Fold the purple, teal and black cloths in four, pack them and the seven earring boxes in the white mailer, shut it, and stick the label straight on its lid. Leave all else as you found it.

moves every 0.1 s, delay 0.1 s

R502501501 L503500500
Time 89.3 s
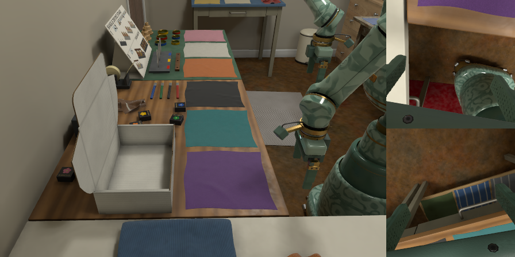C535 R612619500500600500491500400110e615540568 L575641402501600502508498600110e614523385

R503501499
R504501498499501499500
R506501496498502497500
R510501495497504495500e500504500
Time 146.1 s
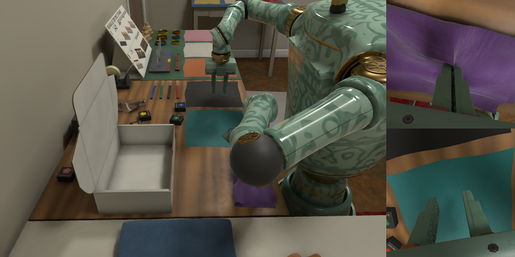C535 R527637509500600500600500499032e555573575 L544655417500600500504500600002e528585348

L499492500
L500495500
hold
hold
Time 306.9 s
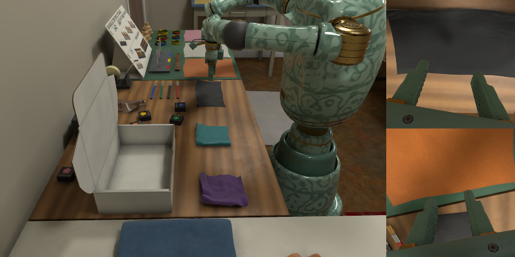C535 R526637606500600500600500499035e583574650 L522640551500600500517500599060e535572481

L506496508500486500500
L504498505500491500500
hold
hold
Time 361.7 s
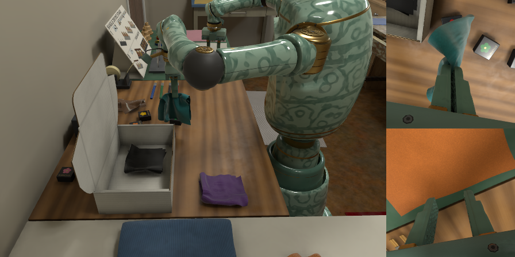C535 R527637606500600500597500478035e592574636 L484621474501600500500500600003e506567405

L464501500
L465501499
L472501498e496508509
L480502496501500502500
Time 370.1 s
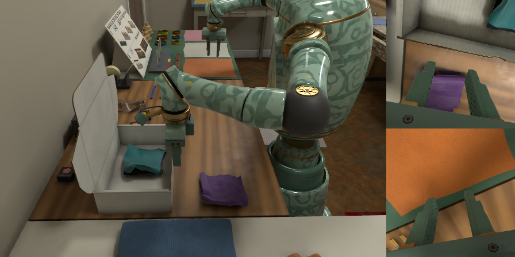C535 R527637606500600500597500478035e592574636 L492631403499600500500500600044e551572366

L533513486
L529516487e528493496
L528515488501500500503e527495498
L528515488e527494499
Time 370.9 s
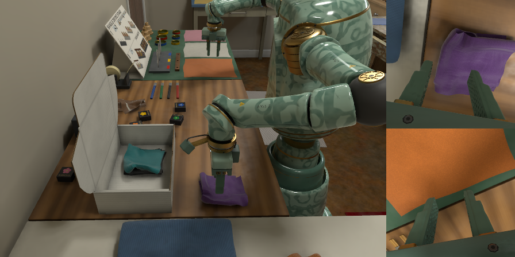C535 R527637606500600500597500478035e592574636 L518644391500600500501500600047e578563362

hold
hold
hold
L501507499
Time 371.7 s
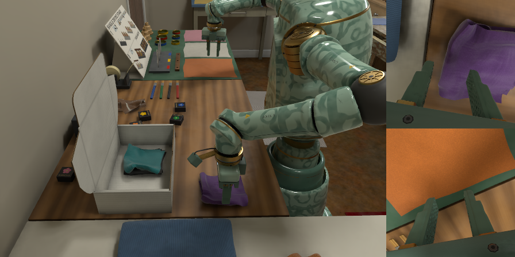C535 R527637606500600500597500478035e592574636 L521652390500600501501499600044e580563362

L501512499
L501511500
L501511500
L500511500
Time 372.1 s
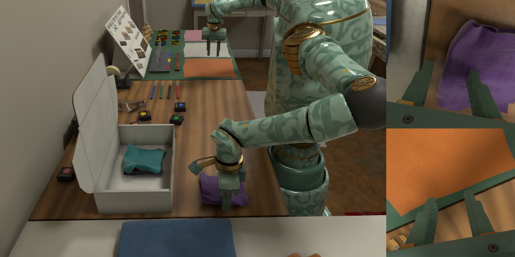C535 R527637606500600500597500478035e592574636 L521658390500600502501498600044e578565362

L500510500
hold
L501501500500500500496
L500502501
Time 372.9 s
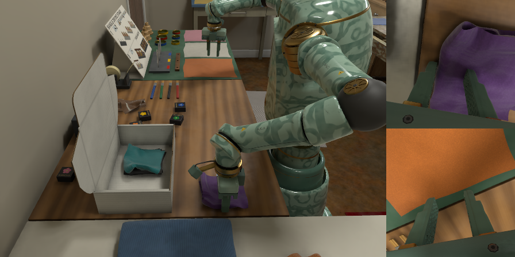C535 R527637606500600500597500478035e592574636 L521661390500600502501498600036e575566362

L500501502499500500496
L500501502
L501501502500500500496
L501501503
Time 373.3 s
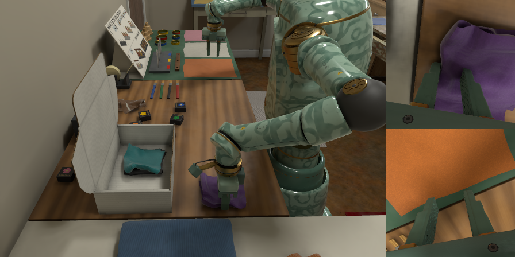C535 R527637606500600500597500478035e592574636 L521661391500600502501498600023e575566362

L500501502500500500496
L500501502
L500501502500500500496
L500501503
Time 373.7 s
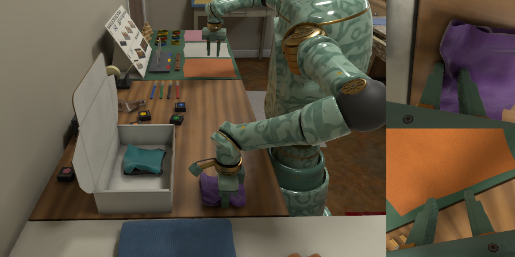C535 R527637606500600500597500478035e592574636 L521661392499600502501498600019e575566362

L500501502500500500496
L500501502
L500501503500500499496
L500501503
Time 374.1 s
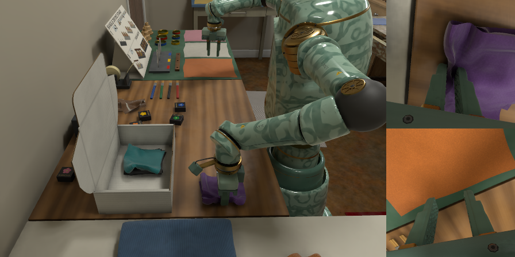C535 R527637606500600500597500478035e592574636 L521661393500600502501498600007e574566362

L501501503500500500497
L501501503
L501501503500500500504
hold
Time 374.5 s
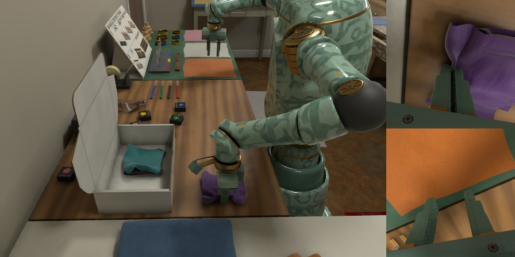C535 R527637606500600500597500478035e592574636 L521661394500600502501498600003e573567362

hold
L500501500500500500495
hold
hold
hold
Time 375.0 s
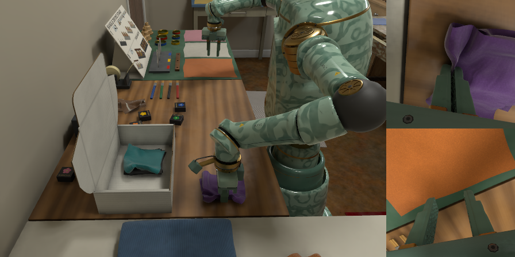C535 R527637606500600500597500478035e592574636 L521661394500600502501498600003e573567362

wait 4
L500495502
L500489503499500500500
L499486504
L499485504
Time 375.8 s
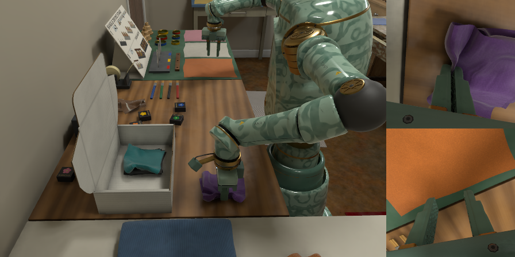C535 R527637606500600500597500478035e592574636 L521660395500600502501498600003e574566362

L499485504499500500500
L499486503
L499491502
hold
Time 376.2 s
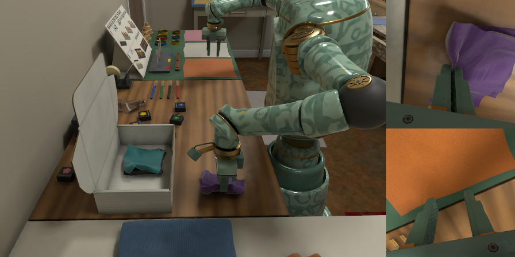C535 R527637606500600500597500478035e592574636 L521653397500600500501500600003e575565362

hold
hold
L499492505
L497484511e499503500
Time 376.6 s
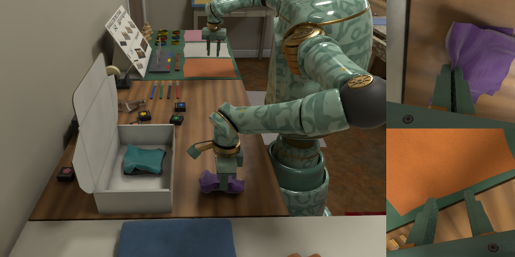C535 R527637606500600500597500478035e592574636 L520651397500600500501500600003e575565362

L496482513
L497482513
L497482513
L496482513
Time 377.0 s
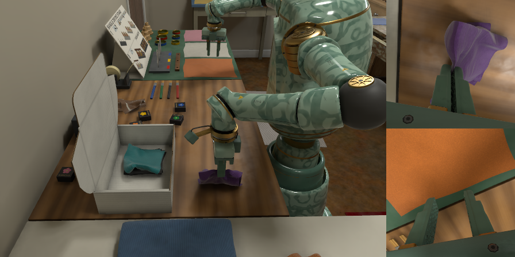C535 R527637606500600500597500478035e592574636 L519643403500600500501500600003e575565362

L494478513
L493475514
L492474514
L491473514
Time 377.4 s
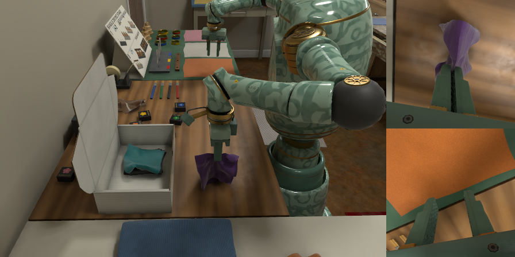C535 R527637606500600500597500478035e592574636 L516633409500600500501500600003e571566362

L490473515
L488473516
L486472516
L486473516
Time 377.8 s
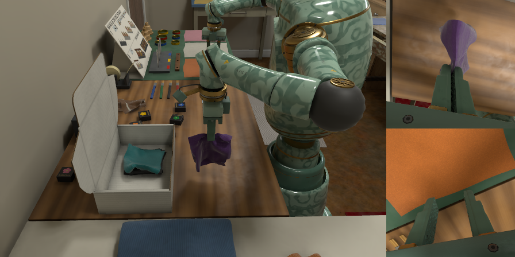C535 R527637606500600500597500478035e592574636 L512621416500600500501500600003e563567363

L484476518
L482479520
L482480521
L483482519e467502514
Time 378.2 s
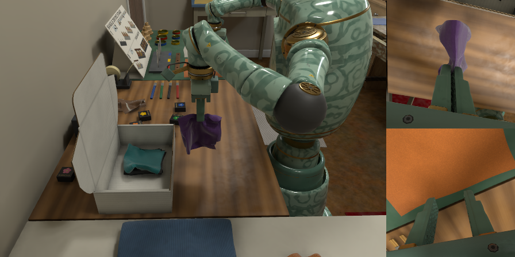C535 R527637606500600500597500478035e592574636 L504611424500600500501500600003e549571367

L490489512
L497496504
L501499500500500500500
hold
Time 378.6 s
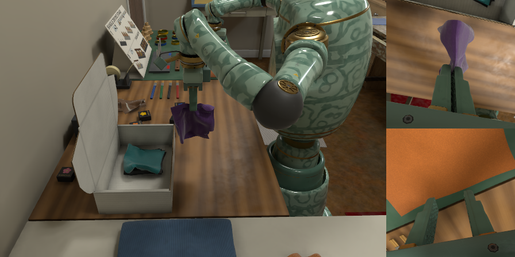C535 R527637606500600500597500478035e592574636 L501607428500600500501500600003e540571371

L500500500
hold
hold
hold
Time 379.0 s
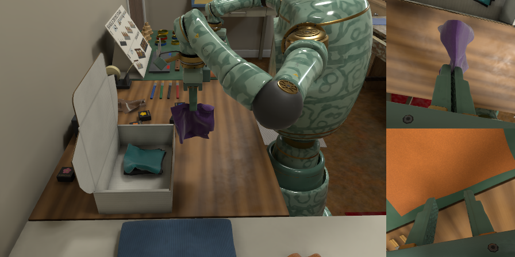C535 R527637606500600500597500478035e592574636 L501607428500600500501500600003e540571371

hold
hold
L490499512
L480498524
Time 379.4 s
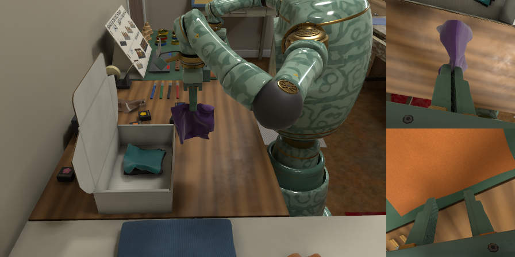C535 R527637606500600500597500478035e592574636 L500607429500600500501500600003e540571371

L475498529500499500500
L475498529
L477498528
L476498528
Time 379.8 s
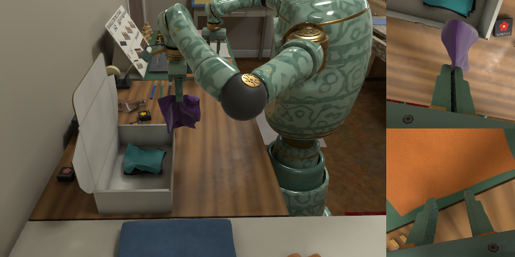C535 R527637606500600500597500478035e592574636 L489606441501600500500500600003e526572380

L475499530
L476501531
L476501532500500501500
L476501532
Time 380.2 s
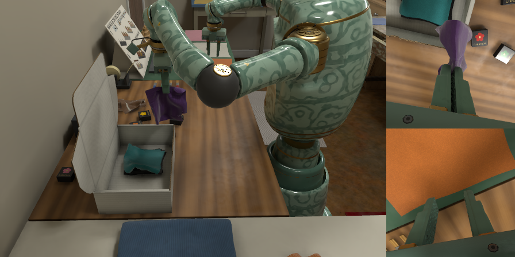C535 R527637606500600500597500478035e592574636 L479606455501600500500500600003e514572393

L476501531e480505534
L476503530500500501500
L479509523
L483515515
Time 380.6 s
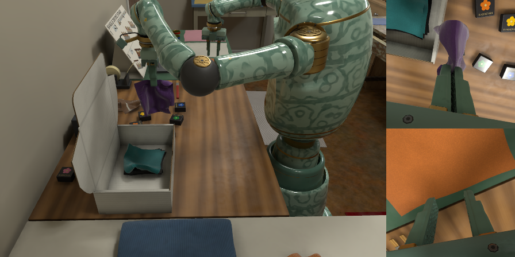C535 R527637606500600500597500478035e592574636 L468607468501600500500500600003e505573408

L484518512
L486518510
L492517504501500501500
L497517498502500501500
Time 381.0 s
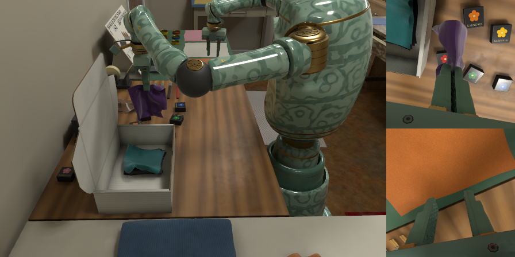C535 R526637606500600500597500478035e592574636 L462615474500600500500500600003e502578416

L500516494502500501500e505518495
L501516493503500500500
L500517489506500500500
L500517483509500500500
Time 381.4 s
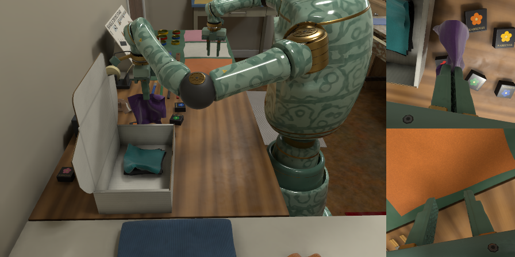C535 R527637606500600500597500478035e592574636 L461623471500600505500495600003e504586414

L501516479511500500500
L501516479511500500500
L501513481511500500500
L500510482510500500500
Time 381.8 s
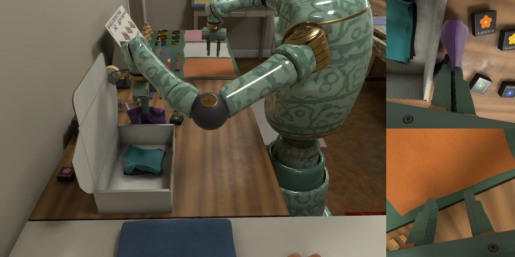C535 R527637606500600500597500478035e592574636 L461629463500598518500482598003e511594404

L500508483510500500500
L500508483510499501500
L501510483509499501500
L501512482508500500500
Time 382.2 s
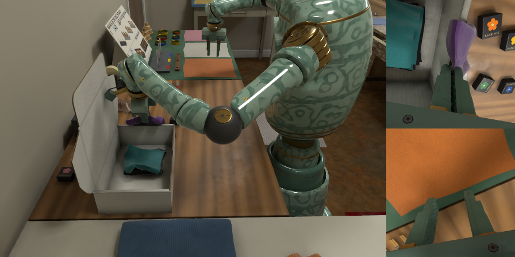C535 R527637606500600500597500478035e592574636 L461634455499594535499465594003e518599396

L500512482508500500500
L500512482508500500500e514510490
L501511484507500500500
L501510486506500500500
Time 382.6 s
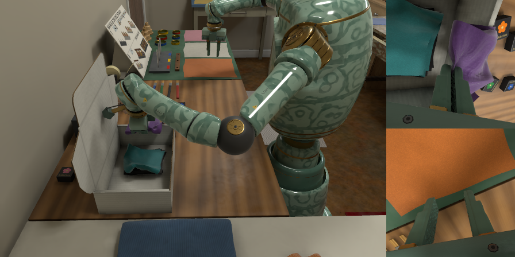C535 R527637606500600500597500478035e592574636 L461640447499589546499454589003e525603390

L500509486505500500500
L501509488505500500500
L501506493
hold
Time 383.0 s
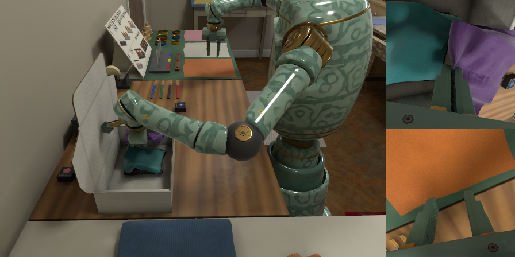C535 R527637606500600500597500478035e592574636 L461643442499585552500448585003e529605388

hold
L500499500
hold
L500500498501500500500
L501503492502500500500
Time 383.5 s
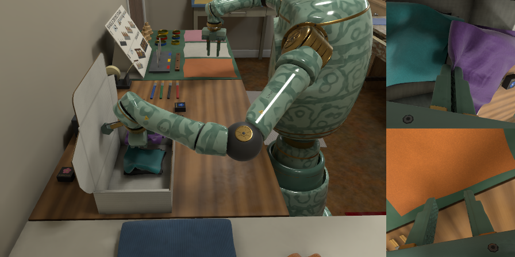C535 R527637606500600500597500478035e592574636 L461644441499585553500447585003e529605387

L501505487502500500500
L500505486503500500500
L500504487
L500503486501500500500
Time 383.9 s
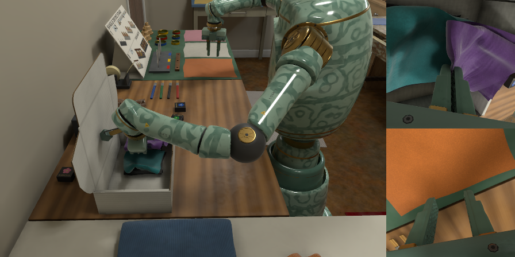C535 R527637606500600500597500478035e592574636 L461646437500583556500444583003e531605386

L501502486
L501502485
L500502486
L500501488
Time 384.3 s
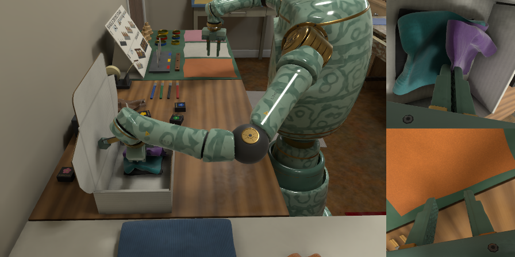C535 R527637606500600500597500478035e592574636 L461647430500583556500444583003e532605385

L501501491
L501501491
L500500491
L500500491
